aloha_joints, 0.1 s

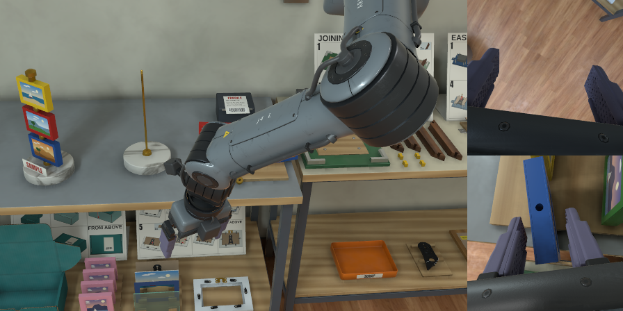R joints -28 48 -64 87 35 2 -147, 116 -257 69, 61 32 -73, 46 -89 -1, 44. L joints -21 82 -27 117 -31 -14 -131, 287 374 243, 22 -27 -94, -78 -62 0, 94. Torso joints 713. Base. Camera 140 1102 953, 8 -82 -57, -99 -13 4
[-0.367, 1.439, -0.468, 2.034, -0.535, -0.242, -2.279, 1.00, -0.486, 0.841, -1.117, 1.519, 0.616, 0.035, -2.559, 0.47, 0.713, 0.000, 0.000, 0.000]

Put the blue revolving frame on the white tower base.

[-0.367, 1.439, -0.468, 2.033, -0.535, -0.241, -2.279, 1.00, -0.474, 0.818, -1.117, 1.475, 0.605, 0.050, -2.550, 0.47, 0.713, 0.000, 0.000, 0.000]
